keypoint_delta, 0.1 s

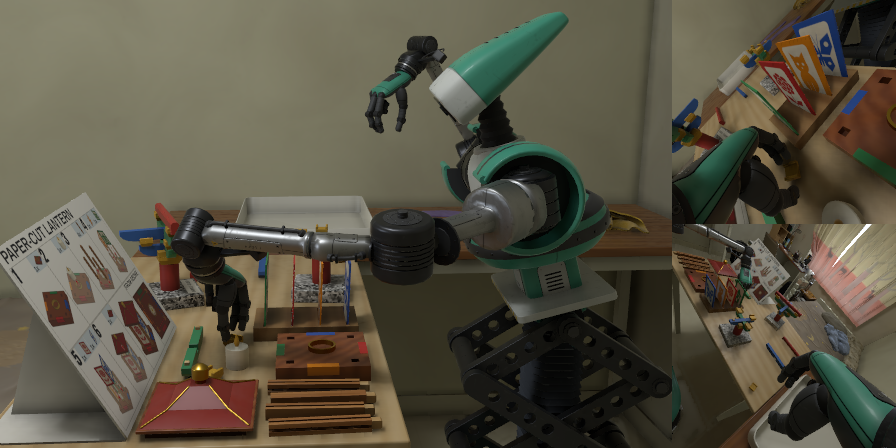R 129 165 1838, 0 100 0, -88 -1 -48, 40, tips 15 19 124, 24 74 125, 7 74 125, -10 40 66, -21 39 60. L -185 460 1232, 0 100 0, -24 0 -97, 37, tips 15 -21 124, 24 -73 125, 6 -72 125, -10 -40 66, -21 -39 59. Base. Camera 498, 0 22 98, 100 0 0

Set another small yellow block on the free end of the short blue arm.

R500500500504500502496500498t500500500i500500500r500500500l500500500 L500500500498499496501499505t500500500i500501500m500500500r499500500l500500500 B500500500
